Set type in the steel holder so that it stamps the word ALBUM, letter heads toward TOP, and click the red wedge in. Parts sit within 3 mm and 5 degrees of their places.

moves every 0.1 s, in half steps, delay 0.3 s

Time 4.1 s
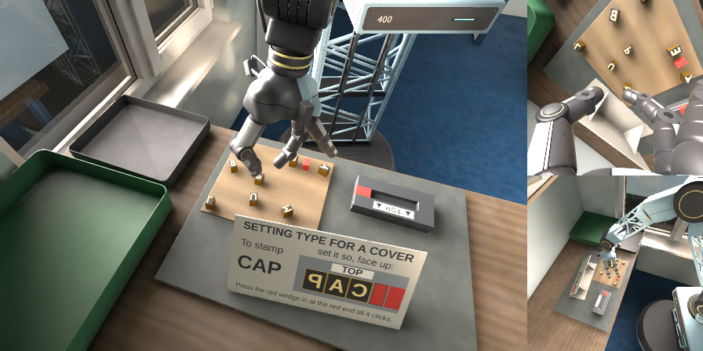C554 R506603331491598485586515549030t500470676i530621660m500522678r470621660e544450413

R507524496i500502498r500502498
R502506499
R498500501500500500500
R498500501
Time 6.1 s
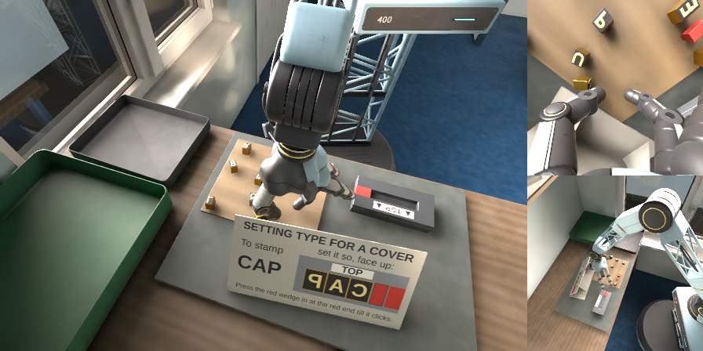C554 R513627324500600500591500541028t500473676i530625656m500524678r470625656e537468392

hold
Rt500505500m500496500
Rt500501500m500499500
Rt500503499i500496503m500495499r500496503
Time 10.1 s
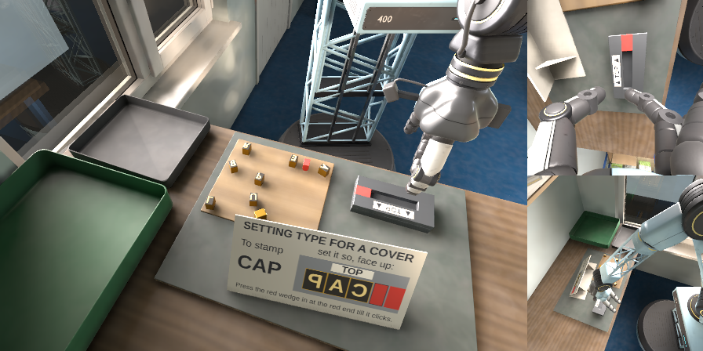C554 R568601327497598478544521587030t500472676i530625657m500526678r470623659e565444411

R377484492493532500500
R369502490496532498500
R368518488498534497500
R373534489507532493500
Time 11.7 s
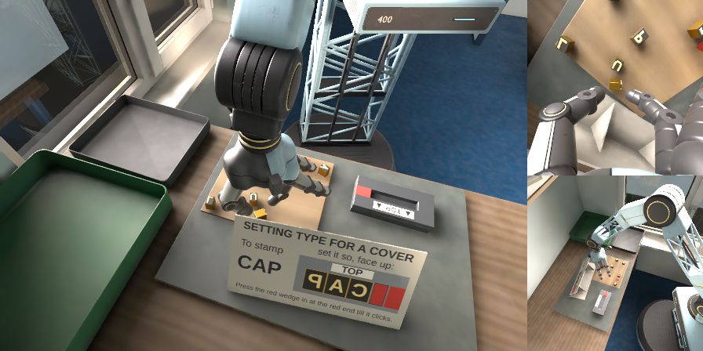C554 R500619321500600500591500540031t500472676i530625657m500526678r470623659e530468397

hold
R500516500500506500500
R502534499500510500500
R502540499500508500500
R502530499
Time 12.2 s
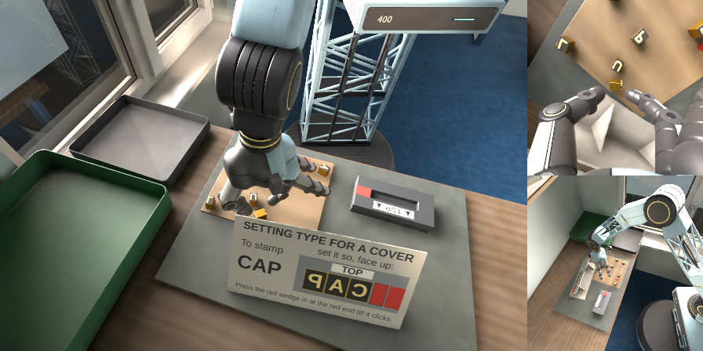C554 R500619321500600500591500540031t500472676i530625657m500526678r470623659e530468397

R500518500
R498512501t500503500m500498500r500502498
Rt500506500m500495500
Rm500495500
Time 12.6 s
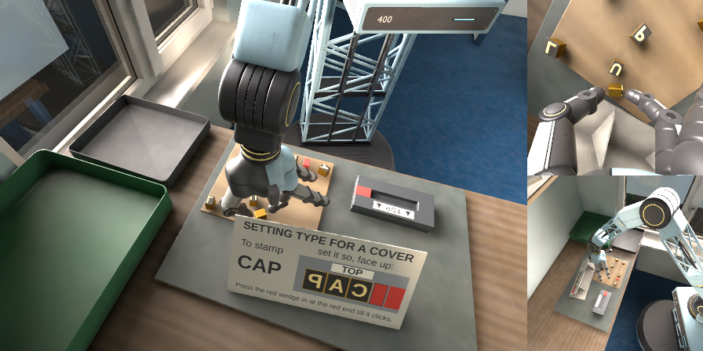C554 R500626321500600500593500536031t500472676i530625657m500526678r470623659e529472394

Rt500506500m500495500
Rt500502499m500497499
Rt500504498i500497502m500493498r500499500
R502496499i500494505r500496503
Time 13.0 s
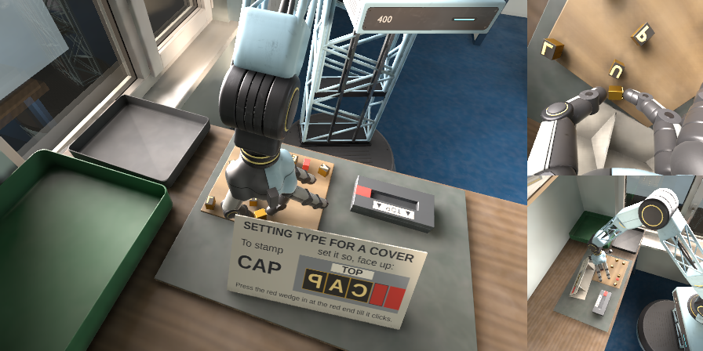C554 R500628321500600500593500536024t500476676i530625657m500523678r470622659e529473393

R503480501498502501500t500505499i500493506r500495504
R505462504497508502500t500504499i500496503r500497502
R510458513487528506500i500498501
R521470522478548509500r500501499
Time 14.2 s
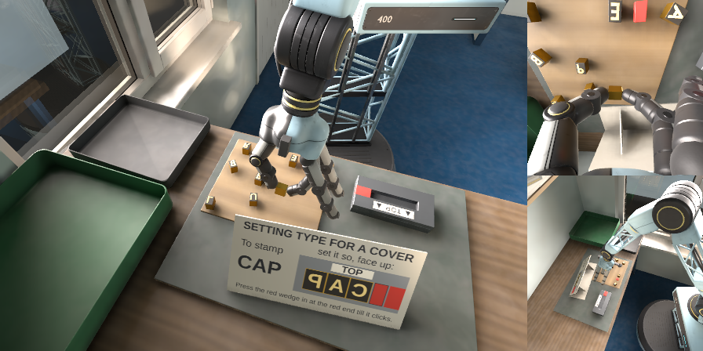C554 R512620334491598485590501457020t500478676i530609670m500521678r470610669e550455400

R506522506508518495500
R501524502
R500518500502500499500
R500512500
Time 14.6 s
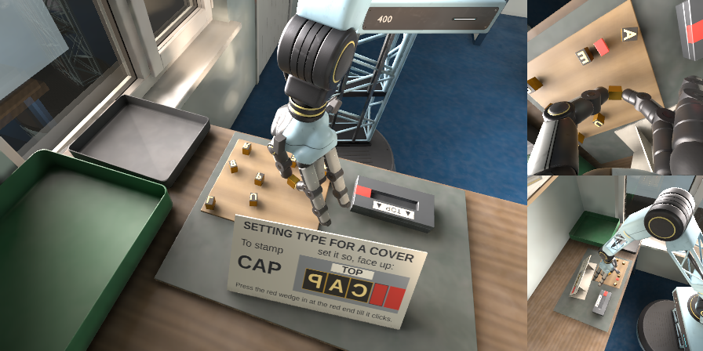C554 R518623339499600498566499425020t500478676i530609670m500521678r470610669e555458394

hold
R500502500i500505496r500504497
hold
hold
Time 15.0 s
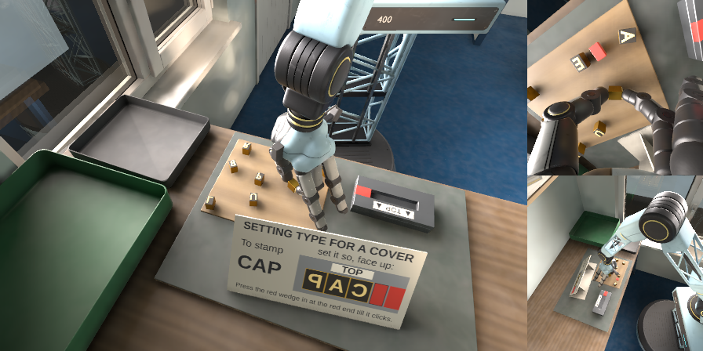C554 R518627340500600500564500423020t500478676i530609670m500521678r470610669e554461391

Rt500503499i500505497m500495498r500503498
Rt500501500i500502499m500498500r500501499
Rt500499500i500501500m500501500r500499500
Ri500498501r500499501
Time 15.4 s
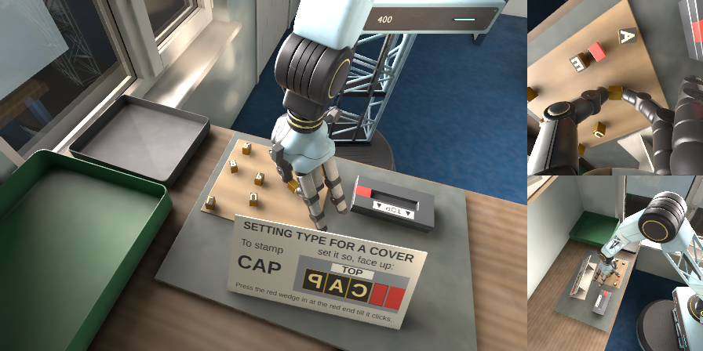C554 R518628340500600500564500423020t500478676i530608670m500521678r470610669e554461391

Rt500499500m500501500
Rt500499500m500501500
Rt500496500m500503500r500499501
Rt500496500m500504500
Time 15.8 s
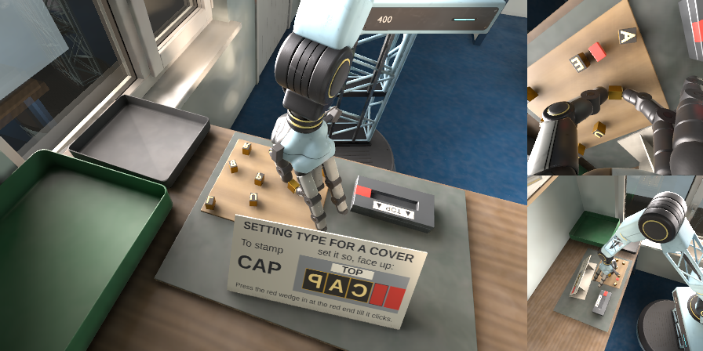C554 R518628340500600500564500423022t500477676i530608670m500522678r470610669e554461391

Rt500496500i500509494r500504497
Ri500510493r500508494
Rt500498500i500516488r500511492
Ri500511492
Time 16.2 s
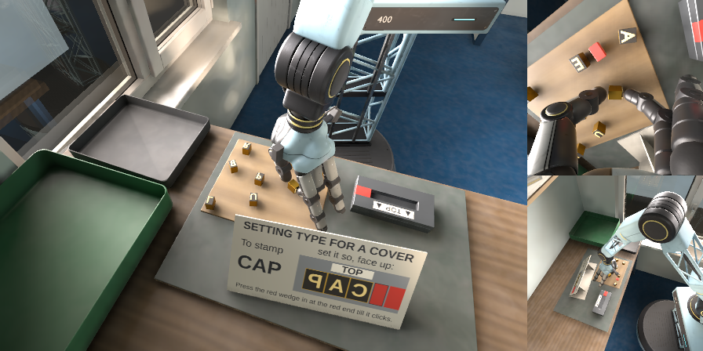C554 R518628340500600500564500423028t500474676i530604673m500525678r470610669e554461391

R500496500r500509493
R500476500r500505496
R500456500i500505496r500505495
R501464502i500505495r500503497
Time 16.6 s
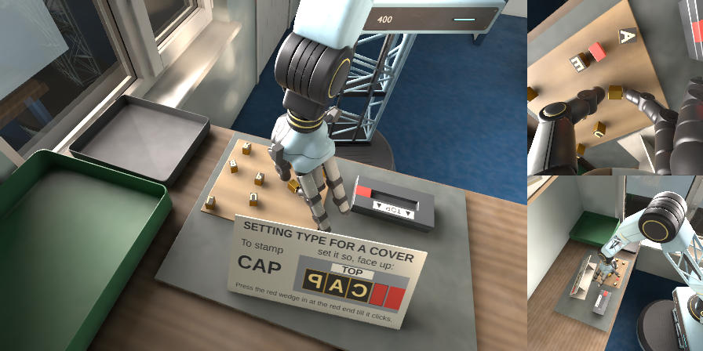C554 R518628340500600500564500423032t500472676i530615665m500527678r470618663e554461391

Ri500505495
Ri500505496
hold
R500498500500498500500t500502500m500497500
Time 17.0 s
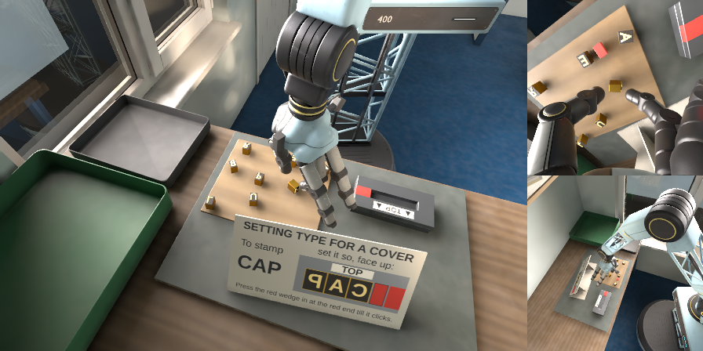C554 R518621340500600500564500423032t500472676i530620661m500527678r470624658e556457394

R500498500500482500500t500502499m500497499
R502500499500462500500t500505499i500499500m500493498r500495504
R502500499500440500500t500503500i500502498m500498500r500501500
R502498496500424500500t500503499i500502498m500496499r500499501
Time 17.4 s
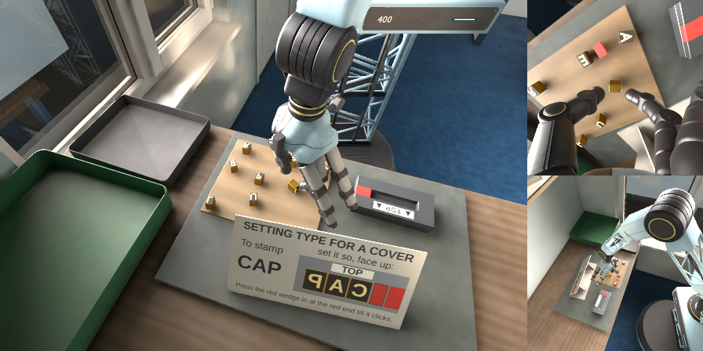C554 R518621340500600500566500425030t500472676i530622659m500526678r470624657e556457394

R502496496500412500500t500500501i500505495m500501501r500503498
R502496496500406500500
R504498495507410503500i500505496
R504498495516422507500e507508484
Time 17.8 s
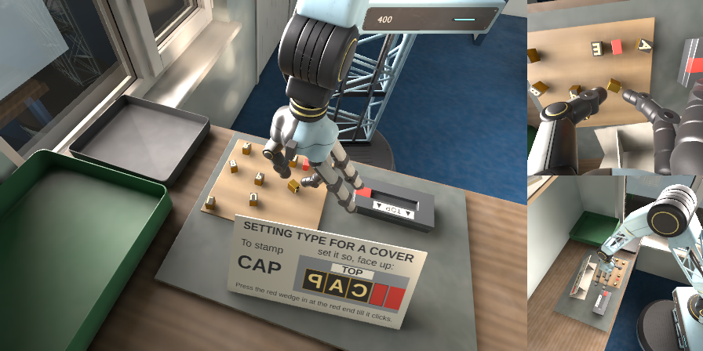C554 R518621339500600500593500463023t500476675i530620661m500521677r470623658e551457397

R507498493523442511500t500501500
R506498494530460514500i500504496
R504500495533472519500
R504502495536476520500
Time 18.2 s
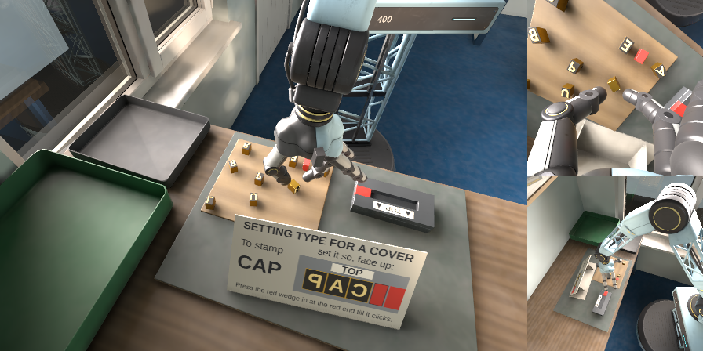C554 R519620338495600507597503524024t500475676i530622660m500522678r470625657e547458398

R506500494536480520500i500504496
R504500495537480517500
R504502495536482516500
R504502495535484514500
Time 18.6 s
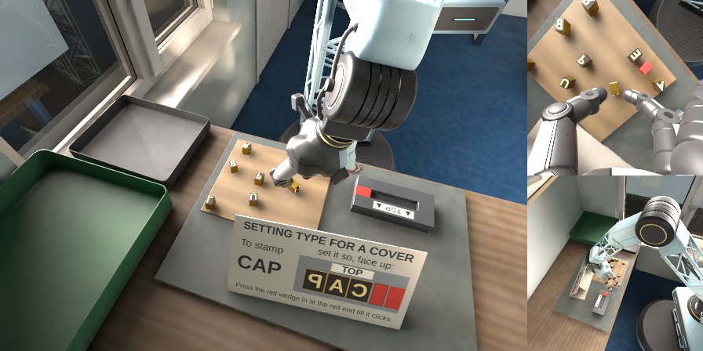C554 R520620338480594527589505546024t500475676i530621660m500522678r470625657e556463388

R503502498528484511500
R502502499520486506500
R501500502511494503500
hold
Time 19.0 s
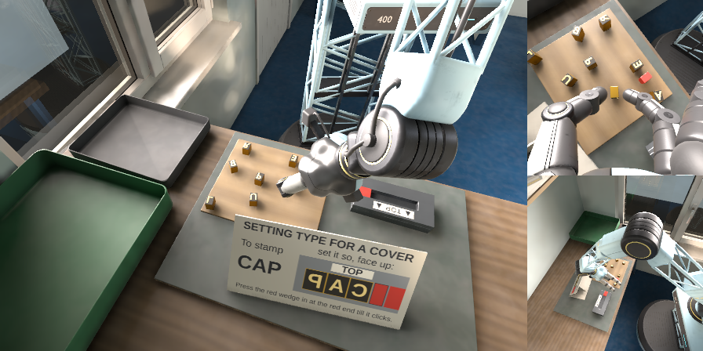C554 R520620337467583545581500559024t500475676i530622660m500522678r470625657e563471376

hold
R500500500500500500500
hold
R500502500
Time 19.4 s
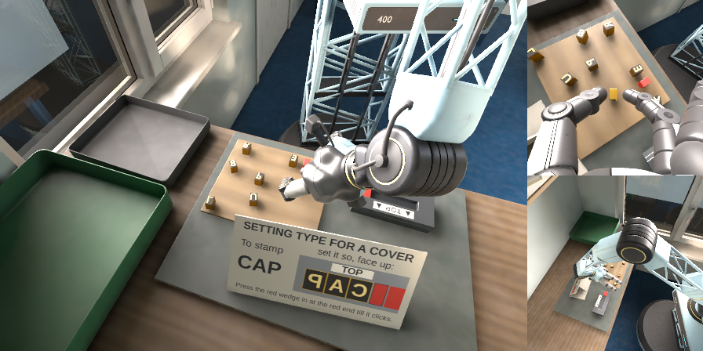C554 R520620338463579549578497562024t500475676i530622660m500522678r470625657e565475373

R500516500
R500532500
R499538498
R500532500
R500520500
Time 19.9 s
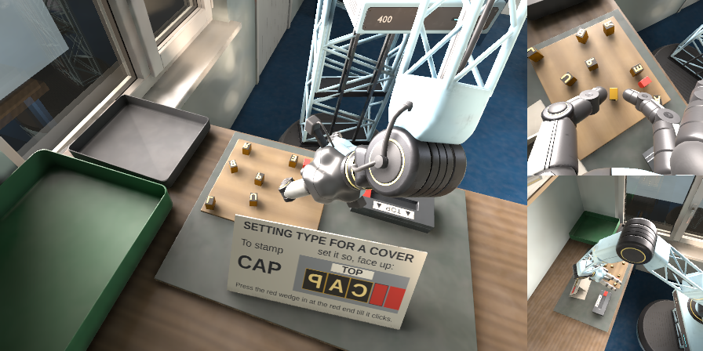C554 R520621337464579549578497562024t500475676i530622660m500522678r470625657e565476372

R501512502t500503500i500503497m500498500
R500506500t500506500m500495500
hold
Rt500505500m500495500
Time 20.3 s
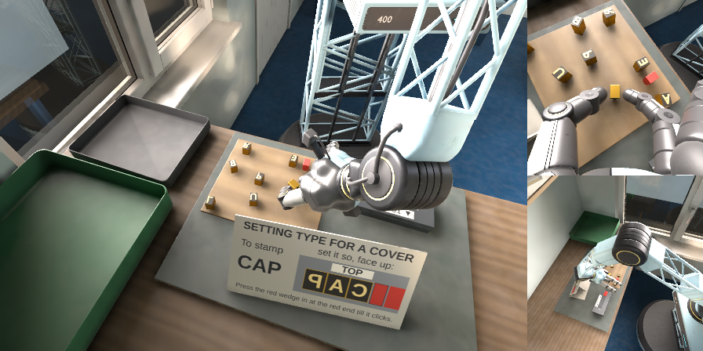C554 R520628337464579549578497562024t500475676i530622660m500522678r470625657e564480369

Rt500504499i500503497m500496499r500499501
Rt500505498i500499500m500494498r500496504
R501500502i500497502r500493506
R501492502i500497502r500493506
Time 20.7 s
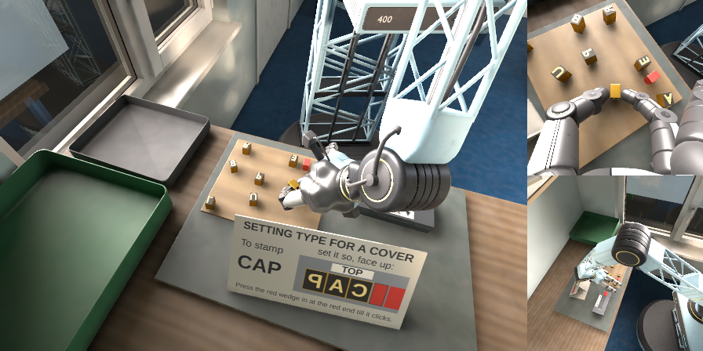C554 R520629337463579549578497562015t500480676i530621660m500518678r470625657e564481369

R500484500498500497500r500495504
R497480502482500486500t500503499r500496503
R494482506465500470500e451430573
R492484510460500466500r500497502e445428581
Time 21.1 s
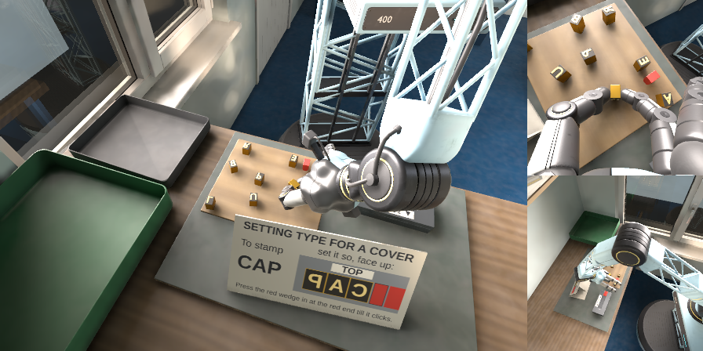C554 R520628337463579549578497562012t500482676i530614666m500517678r470619662e564480369

R493492507461500468500e438444578
R495498503465500470500r500497502
R493496504469500472500r500497502
R494496506471500476500t500504499i500505496m500494498r500496502
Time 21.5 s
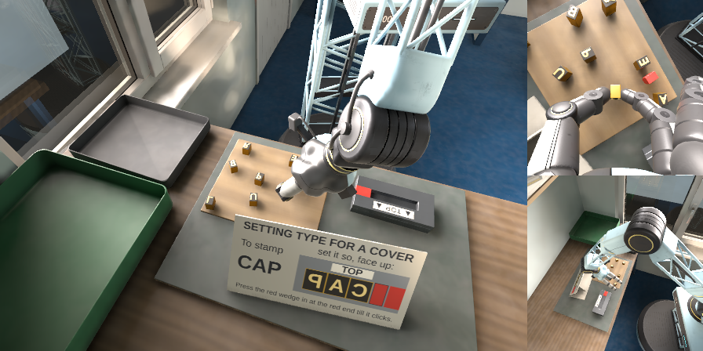C554 R519625338477592533578497563012t500482676i530611668m500517678r470615665e557469381

R496500505474500476500i500504497r500496502
R495500503475502478500r500496503
R493500504476502480500i500503498r500497502
R496500505476500480500
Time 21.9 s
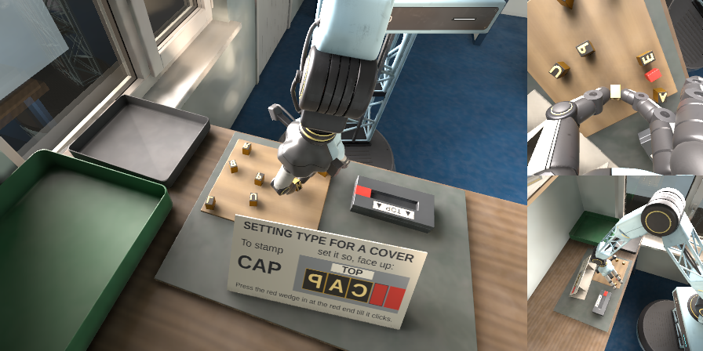C554 R519625338495599511577496564012t500482676i530611668m500517678r470611667e544462394

R496500505478500480500
R495502503478500480500
R498502504478500480500r500499501
R496502505477500482500
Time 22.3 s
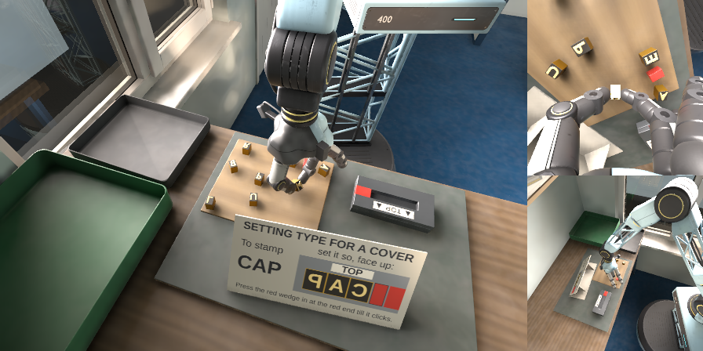C554 R519625339509599494577497564012t500482676i530612667m500517678r470607670e529461407

R496502505477500481500
R496502505477500481500
R496502505478500480500
R497502502478500480500
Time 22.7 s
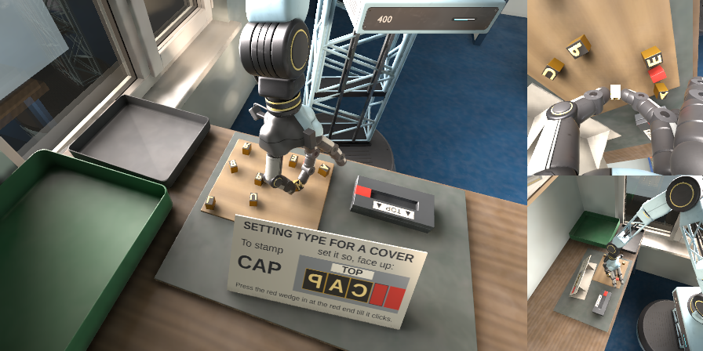C554 R518625339521596480576497565012t500482676i530614666m500517678r470606671e514465420

R497502502478500480500
R498502504477500481500
R496504505479500482500e413598603
R497510502485500488500
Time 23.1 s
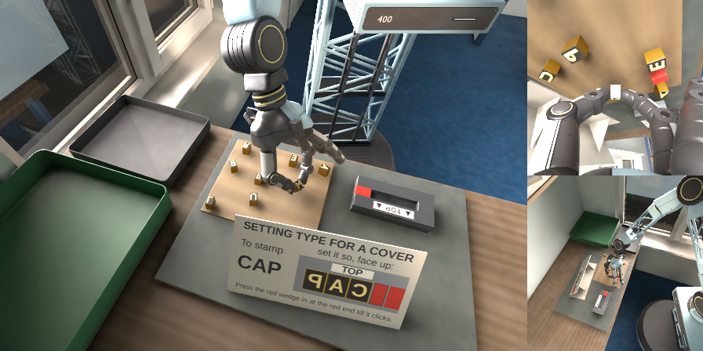C554 R518626339533588466576497565012t500482676i530614666m500517678r470606671e497475436

R499514498e468548532
R503514498e482528513
R500510500e488520507
R498508501e491516508
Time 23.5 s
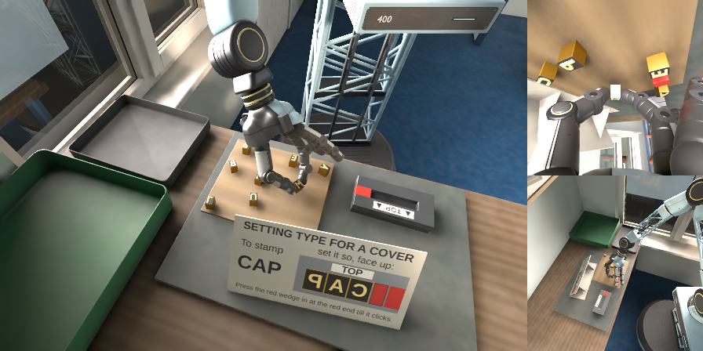C554 R517626340542579456575497566012t500482676i530614666m500517678r470605671e482491453

R500506500e494512506
Re497508502
hold
hold
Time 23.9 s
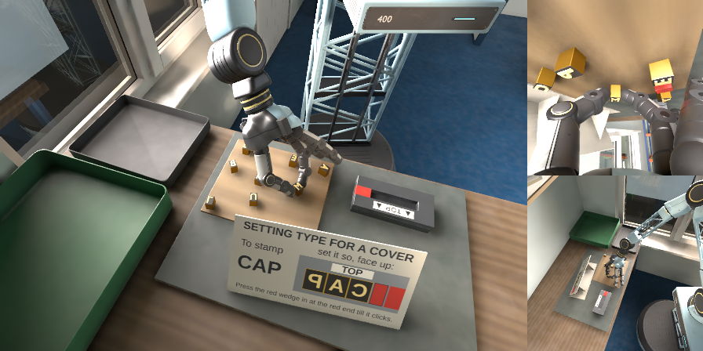C554 R518629340542578455575497566012t500482676i530614666m500517678r470605671e479496455

hold
Rt500502499m500497499
Rt500499500m500500501
Rm500501500
hold
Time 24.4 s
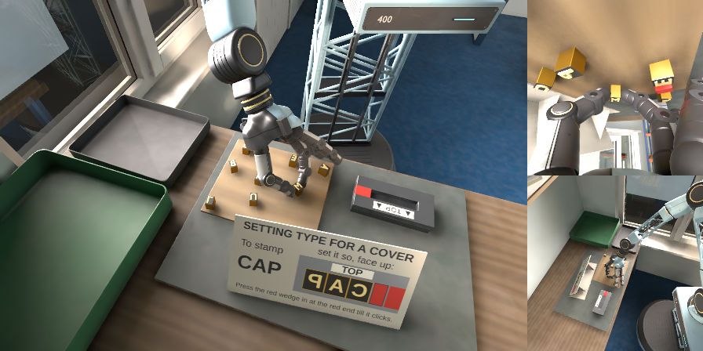C554 R518629340542578454575498566012t500482676i530614666m500517678r470605671e479496456

Rt500498500m500501499
Rt500497500m500501499
Rt500492500i500501499m500505499r500502499
R500504500t500490501i500506495m500506500r500510493
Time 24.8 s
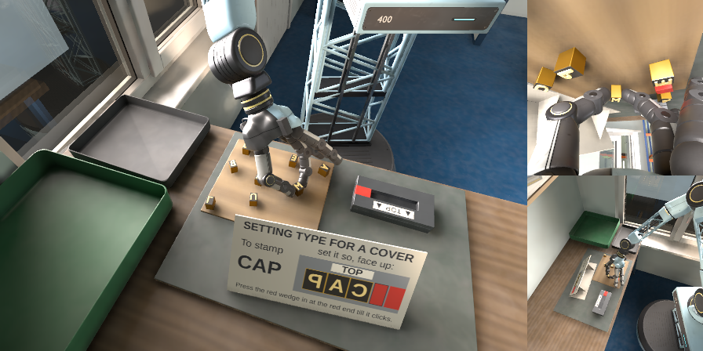C554 R518629340542578454575498566014t500482675i530614666m500519678r470605671e479496456

Rt500489501m500504500r500514490
Rt500489502i500510492r500513490
R500492500t500490502r500510492e500498504
R500476500i500509493r500507495e501494513
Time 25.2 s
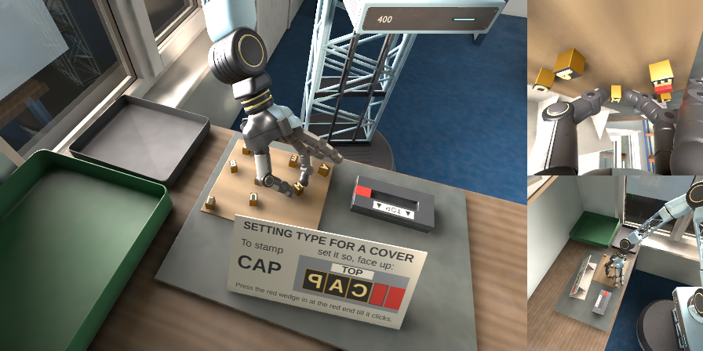C554 R518629340542578454575498566022t500478674i530614666m500524678r470610668e479497456

R502460499t500498501e504490521
R502452499t500503500r500502498e504488528
R500462500t500505499e503492524
R500482500r500502498e500498512
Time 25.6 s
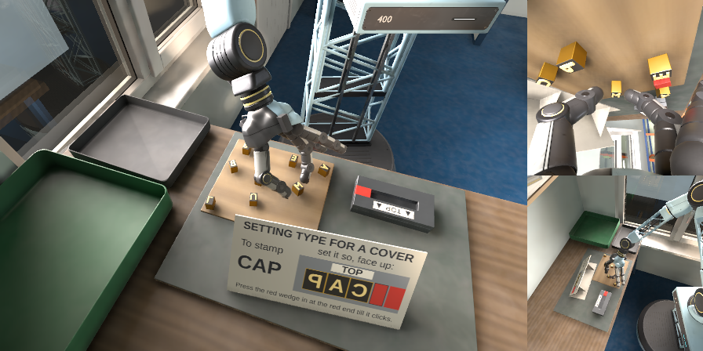C554 R518626340542578455575497566032t500469676i530623659m500524678r470624658e479496457

R500496500t500503500r500504496e499502506
Re498502501
hold
Rr500503497
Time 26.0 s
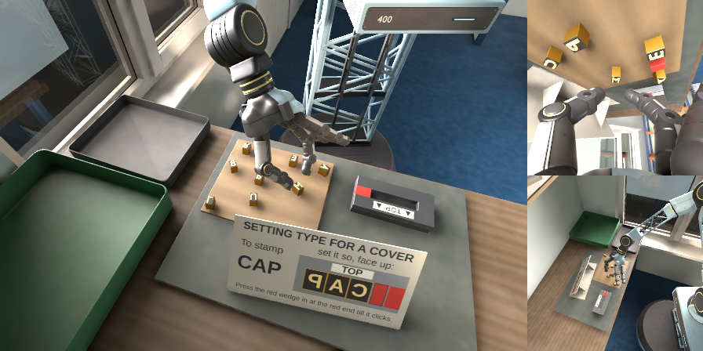C554 R518619340542579455575497566029t500473676i530624658m500524678r470621660e480494462

Rt500499500
R502500499504502502500r500503497e507490489
R502498499511504507500e519472474
R503498498521510511500
R503498498528514511500r500503497
R504496495532520513500e576412406
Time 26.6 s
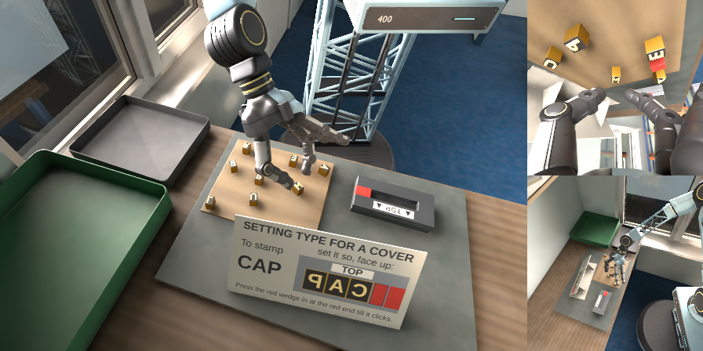C554 R518619340542579455576497565028t500473676i530624658m500524678r470621660e480493461

R502496496534522517500e578422409
R502496496534522521500r500503497e579434411
R504498495535524523500e579446411
R504496495534524524500e574458414
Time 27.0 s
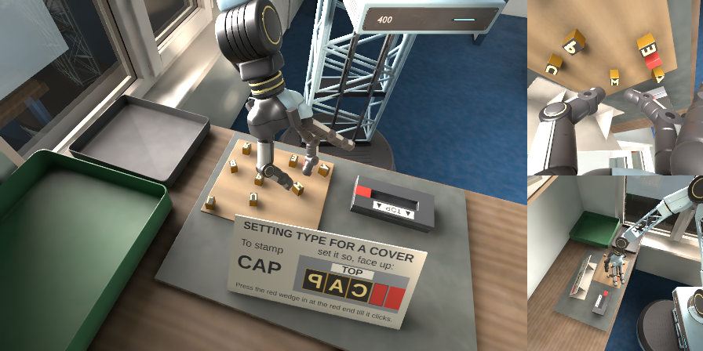C554 R518619339532589467582492557028t500473676i530624658m500524678r470620661e491479447

R504496495531524523500r500503497
R504498495526536519500
R506498494522554517500r500503497
R506496494516572511500r500503497e569476441
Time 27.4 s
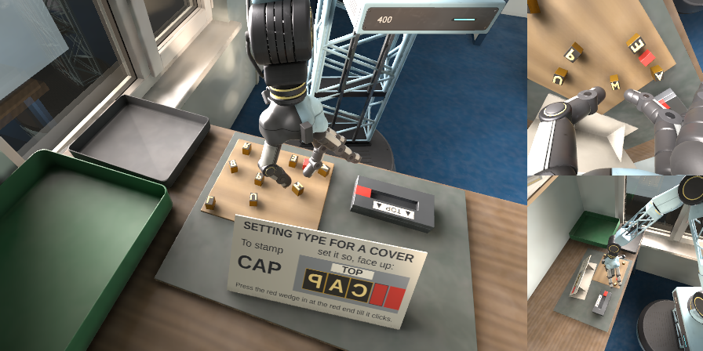C554 R518619339514598485591493540028t500473676i530624658m500524678r470619662e505468430

R506494494510590505500e558480457
R503496498504598502500e551482468
R505496497501596502500
R505498497500582500500r500506495
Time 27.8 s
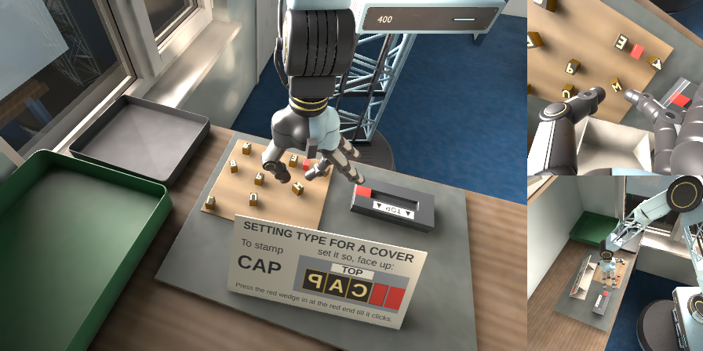C554 R519619338501600498600499503028t500473676i530624658m500524678r470617664e521462416

R502498496500562500500
R500500500500538500500
Rr500505496
Rr500505496
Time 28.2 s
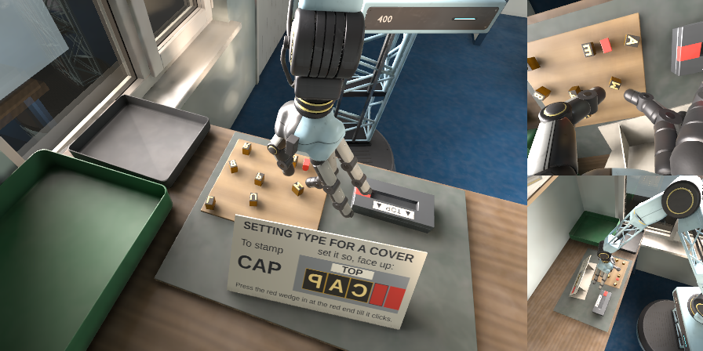C554 R520618338500600500580499439028t500473676i530624658m500524678r470616665e531459410

R500500500500500500500r500505496
Rr500505496
hold
R500510500500504500500
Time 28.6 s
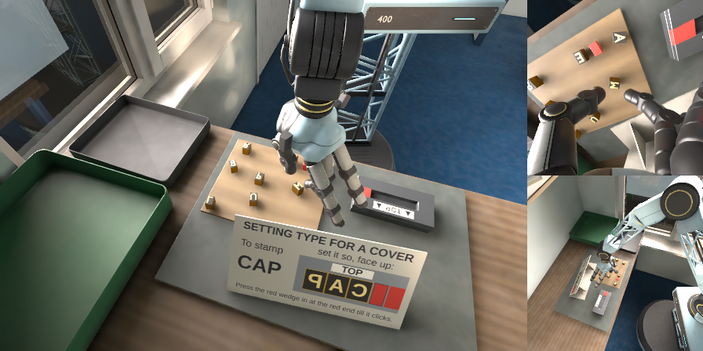C554 R520618338500600499568499427028t500473676i530624658m500524678r470620661e533458409

R498530501500512500500
R498540501501512502500r500502498
R500536500
R502524499500502500500
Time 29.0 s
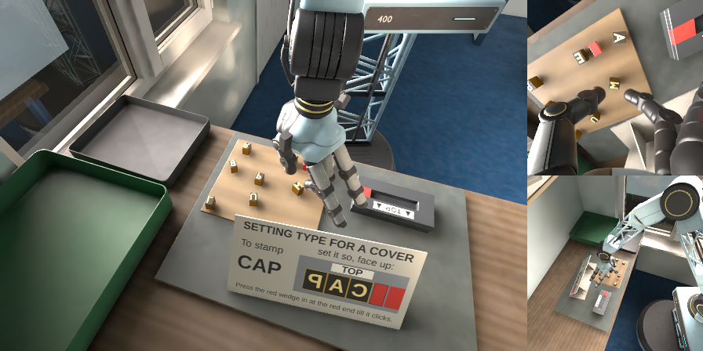C554 R520619338500600499567499426028t500473676i530624658m500524678r470623658e533458408

R501516502
R498510501r500503497
hold
hold
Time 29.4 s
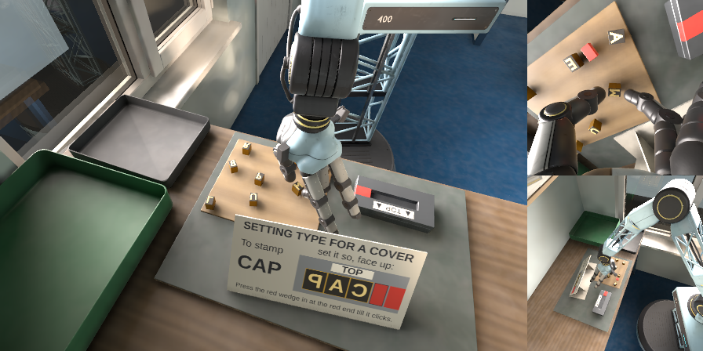C554 R520626337500600500563500422028t500473676i530624658m500524678r470623659e532462403

hold
Rt500504500m500497501r500502498
Rt500506500m500496501
Rm500495500
Rt500501499m500498499
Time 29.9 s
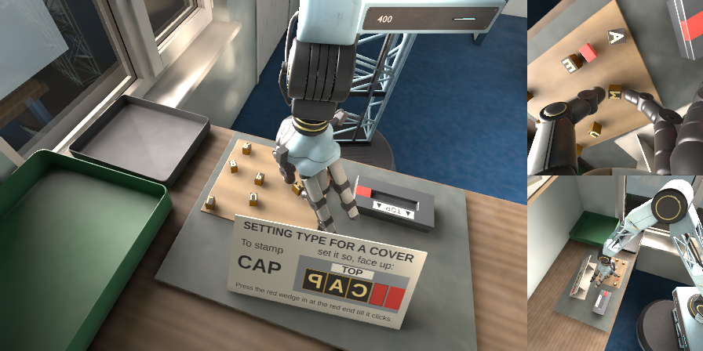C554 R520627338500600500562500422028t500473676i530624658m500524678r470622659e532463403

Rt500504499i500499501m500493498r500501499
Rt500504499i500495504m500493498r500498502
R500486500i500493506r500496503
R500462500t500504499i500493506r500495504
R507442500495490503500i500493505r500496503
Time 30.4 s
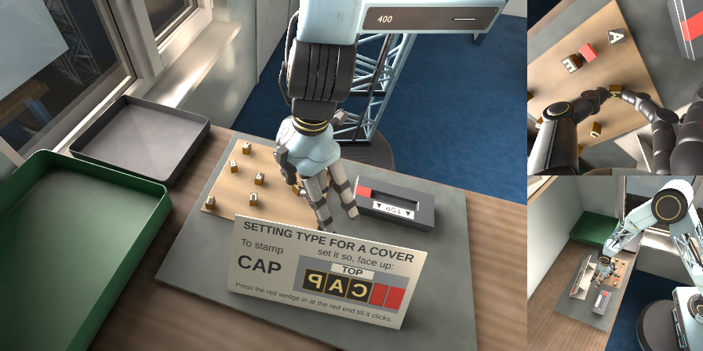C554 R520627338500600500562500422018t500478676i530624658m500519678r470621660e532463403

R519432500488472507500i500496503r500495504
R536438497481452514500
R549454495475438520500i500496502
R558474495476434522500r500500499
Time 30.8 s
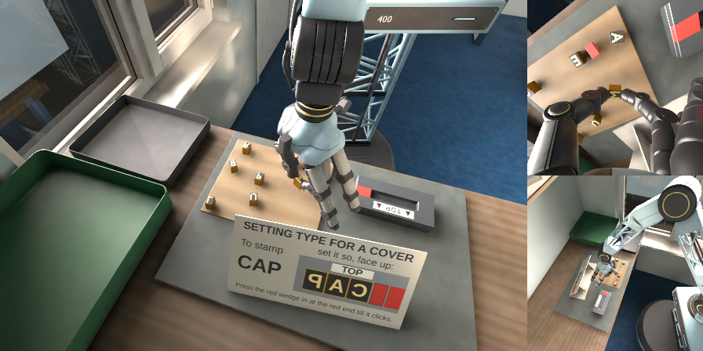C554 R521619337499600497567499425017t500478676i530614666m500519678r470616665e534459407

R557486493479440520500
R554490492484448519500i500495503r500501499e564476500
R560492491488446519500r500495503e565480495
R580494488495432519500r500492505e560486491
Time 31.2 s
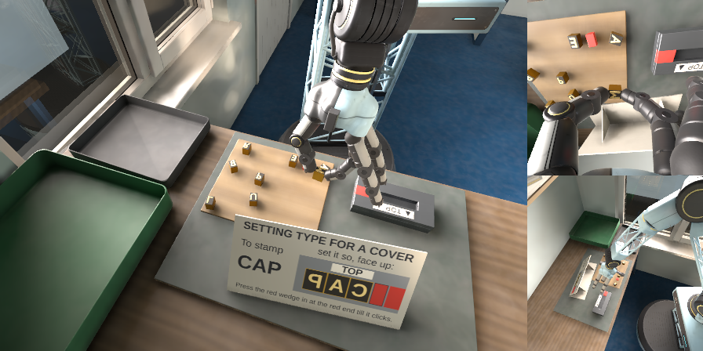C554 R531610336490597478592501461017t500478676i530610668m500519678r470612667e545448415

R596498485504418521500r500494504e540494489
R594504484508418521500r500496502e499504491
R587508484513426518500e463516490
R573510485517434513500e439528486
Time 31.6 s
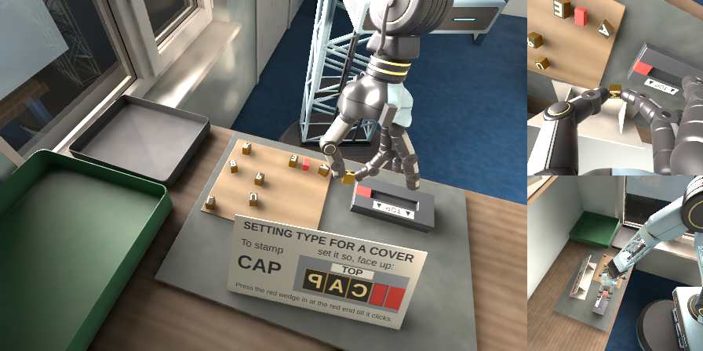C554 R546609333490594467599513506017t500478676i530606670m500519678r470608670e558444414

R564512486521442508500e424538479
R555512487524448504500e419546472
R551514487526448500500e423556463
R551518487531444500500e426568452
